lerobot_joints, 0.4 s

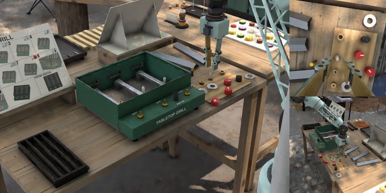R joints 33 55 74 0 51 -122, 829 -511 96, 0 0 -100, -100 0 0, 33. Torso joints 148. Base. Camera -400 969 1043, 66 -55 -51, -65 -76 -2
{"j1.pos": 32.5, "j2.pos": 54.6, "j3.pos": 74.5, "j4.pos": -0.2, "j5.pos": 51.0, "j6.pos": -122.4, "grip.pos": 19, "t1.pos": 148.2, "forward.pos": 0.0, "left.pos": 0.0, "turn_left.pos": 0.0}

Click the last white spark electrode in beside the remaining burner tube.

{"j1.pos": 32.4, "j2.pos": 56.7, "j3.pos": 75.0, "j4.pos": -0.3, "j5.pos": 48.3, "j6.pos": -122.3, "grip.pos": 19, "t1.pos": 148.2, "forward.pos": 0.0, "left.pos": 0.0, "turn_left.pos": 0.0}
